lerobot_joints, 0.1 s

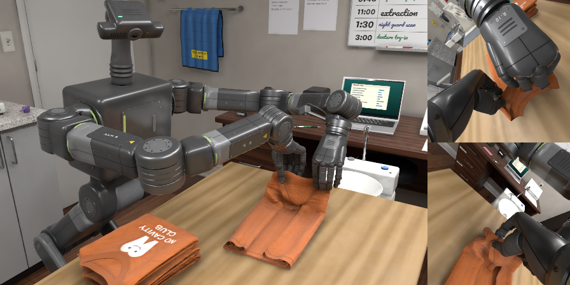R joints 93 3 -81 74 99 -61 -27, 472 172 78, 3 5 -100, -8 100 4, 3, tips 15 34 125, 20 52 126, 7 52 126, -13 50 123, -28 49 110. L joints 89 36 -71 67 108 -84 -55, 572 181 77, -6 4 -100, -8 100 5, 2, tips 15 -32 125, 21 -49 125, 3 -50 126, -12 -47 122, -28 -49 110. Torso joints 224. Base. Camera 882 -752 543, -54 77 -34, 82 57 -2
{"right_j1.pos": 92.8, "right_j2.pos": 2.6, "right_j3.pos": -81.1, "right_j4.pos": 74.1, "right_j5.pos": 99.5, "right_j6.pos": -60.6, "right_j7.pos": -27.5, "right_grip.pos": 3, "right_thumb_x.pos": 14.6, "right_thumb_y.pos": 34.4, "right_thumb_z.pos": 124.5, "right_index_x.pos": 20.3, "right_index_y.pos": 52.2, "right_index_z.pos": 125.6, "right_middle_x.pos": 6.8, "right_middle_y.pos": 51.9, "right_middle_z.pos": 126.1, "right_ring_x.pos": -12.9, "right_ring_y.pos": 49.6, "right_ring_z.pos": 122.6, "right_little_x.pos": -28.0, "right_little_y.pos": 48.6, "right_little_z.pos": 109.5, "left_j1.pos": 89.3, "left_j2.pos": 36.0, "left_j3.pos": -71.1, "left_j4.pos": 66.5, "left_j5.pos": 108.5, "left_j6.pos": -84.0, "left_j7.pos": -54.5, "left_grip.pos": 3, "left_thumb_x.pos": 14.6, "left_thumb_y.pos": -32.1, "left_thumb_z.pos": 124.9, "left_index_x.pos": 21.4, "left_index_y.pos": -49.4, "left_index_z.pos": 125.4, "left_middle_x.pos": 2.8, "left_middle_y.pos": -49.7, "left_middle_z.pos": 126.2, "left_ring_x.pos": -12.4, "left_ring_y.pos": -47.4, "left_ring_z.pos": 121.9, "left_little_x.pos": -28.1, "left_little_y.pos": -49.5, "left_little_z.pos": 109.6, "t1.pos": 223.9, "forward.pos": 0.0, "left.pos": 0.0, "turn_left.pos": 0.0}

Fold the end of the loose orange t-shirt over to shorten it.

{"right_j1.pos": 93.6, "right_j2.pos": 4.9, "right_j3.pos": -80.9, "right_j4.pos": 76.1, "right_j5.pos": 101.1, "right_j6.pos": -60.1, "right_j7.pos": -27.7, "right_grip.pos": 0, "right_thumb_x.pos": 19.4, "right_thumb_y.pos": 71.8, "right_thumb_z.pos": 106.0, "right_index_x.pos": 19.4, "right_index_y.pos": 31.6, "right_index_z.pos": 115.6, "right_middle_x.pos": 4.8, "right_middle_y.pos": 40.5, "right_middle_z.pos": 119.9, "right_ring_x.pos": -12.2, "right_ring_y.pos": 47.4, "right_ring_z.pos": 122.0, "right_little_x.pos": -27.9, "right_little_y.pos": 49.4, "right_little_z.pos": 109.5, "left_j1.pos": 90.8, "left_j2.pos": 34.4, "left_j3.pos": -71.4, "left_j4.pos": 66.2, "left_j5.pos": 107.8, "left_j6.pos": -84.7, "left_j7.pos": -52.6, "left_grip.pos": 0, "left_thumb_x.pos": 19.6, "left_thumb_y.pos": -72.5, "left_thumb_z.pos": 105.7, "left_index_x.pos": 18.3, "left_index_y.pos": -27.6, "left_index_z.pos": 114.4, "left_middle_x.pos": 5.2, "left_middle_y.pos": -37.8, "left_middle_z.pos": 119.4, "left_ring_x.pos": -12.4, "left_ring_y.pos": -48.0, "left_ring_z.pos": 121.8, "left_little_x.pos": -28.0, "left_little_y.pos": -49.4, "left_little_z.pos": 109.6, "t1.pos": 222.7, "forward.pos": 0.0, "left.pos": 0.0, "turn_left.pos": 0.0}
